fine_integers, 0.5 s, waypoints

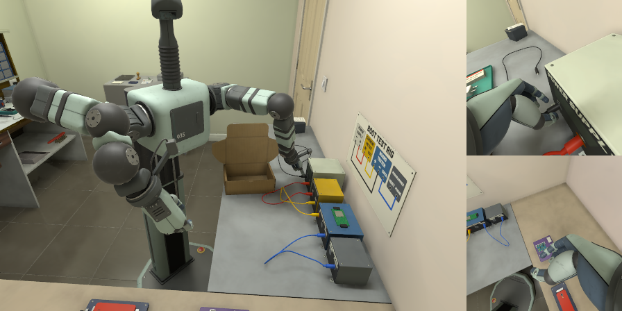R 483 -299 384, -37 65 -67, 81 -13 -57, 13, tips 12 22 104, 12 59 105, 5 36 62, -8 34 56. L 356 489 63, 49 21 -84, 62 -76 17, 14, tips 12 -21 104, 13 -58 105, 5 -36 62, -8 -34 55. Base. Camera 866 -567 788, -59 64 -49, 73 68 1
48340,-29896,38406,-18980,-13043,-907,1333,1193,2163,10405,1239,5869,10476,487,3643,6198,-820,3375,5552,35616,48865,6293,-27994,-10720,-8706,1354,1236,-2103,10408,1282,-5807,10514,550,-3626,6196,-827,-3384,5550,0,0,0

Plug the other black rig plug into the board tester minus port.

48293,-29975,38398,-18987,-13043,-896,1333,1193,2163,10405,1239,5869,10476,487,3643,6198,-820,3375,5552,34599,49575,21606,-28700,-9155,-8801,1389,1249,-2113,10409,1277,-5797,10506,543,-3647,6191,-826,-3396,5509,10,8,-3
